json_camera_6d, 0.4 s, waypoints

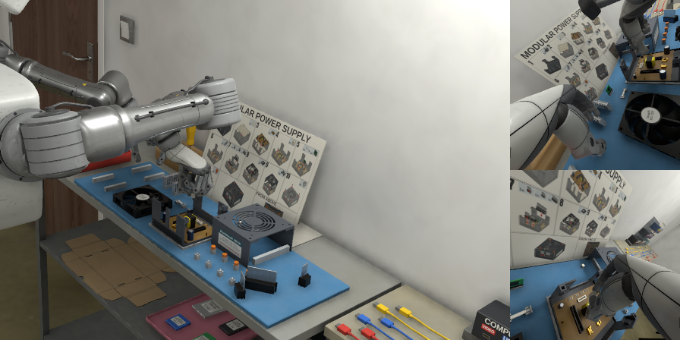R -164 68 1841, -9 91 40, 97 18 -18, 0, tips 18 39 121, 19 62 124, 7 49 68, -11 46 61. L -307 -33 2012, -9 91 40, -99 -6 -9, 44, tips 14 -21 134, 25 -81 135, 7 -81 136, -11 -43 71. Base. Camera 922, 9 -91 -41
{"right": {"position": [-0.164, 0.068, 1.841], "rotation": [0.237, -0.370, 0.898, 0.967, 0.177, -0.182], "gripper": 0.000, "thumb": [0.018, 0.039, 0.121], "index": [0.019, 0.062, 0.124], "middle": [0.007, 0.049, 0.068], "ring": [-0.011, 0.046, 0.061]}, "left": {"position": [-0.307, -0.033, 2.012], "rotation": [0.059, 0.409, -0.910, -0.994, -0.056, -0.090], "gripper": 0.044, "thumb": [0.014, -0.021, 0.134], "index": [0.025, -0.081, 0.135], "middle": [0.007, -0.081, 0.136], "ring": [-0.011, -0.043, 0.071]}, "base": [0.000, 0.000, 0.000]}

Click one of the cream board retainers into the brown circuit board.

{"right": {"position": [-0.203, 0.087, 1.871], "rotation": [0.236, -0.373, 0.897, 0.967, 0.178, -0.180], "gripper": 0.000, "thumb": [0.018, 0.047, 0.118], "index": [0.020, 0.055, 0.120], "middle": [0.007, 0.049, 0.068], "ring": [-0.011, 0.046, 0.061]}, "left": {"position": [-0.307, -0.032, 2.012], "rotation": [0.059, 0.409, -0.910, -0.994, -0.057, -0.090], "gripper": 0.044, "thumb": [0.014, -0.020, 0.134], "index": [0.025, -0.082, 0.135], "middle": [0.007, -0.081, 0.136], "ring": [-0.011, -0.043, 0.071]}, "base": [0.000, 0.000, 0.000]}
